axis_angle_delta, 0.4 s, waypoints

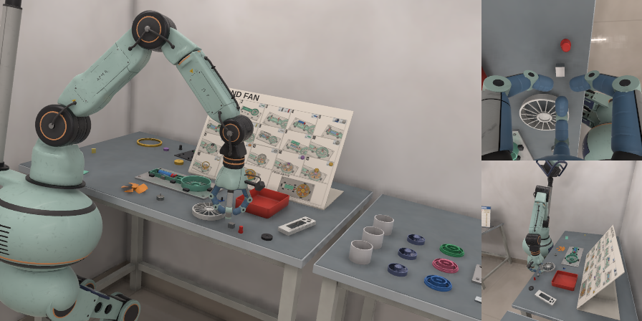R 126 -472 36, 1 0 -100, -84 54 0, 24, tips 0 -21 133, 17 10 132, -17 10 132. Base. Camera -1092 -1137 646, 84 44 -30, 49 -87 9

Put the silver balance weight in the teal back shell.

position: 0.2 0.0 -2.6; rotation: -0.22 0.17 0.96 1.3; thumb: 0.0 0.0 -0.1; index: 0.0 0.0 0.0; middle: 0.0 0.0 0.0
base: 0.0 0.0 0.0
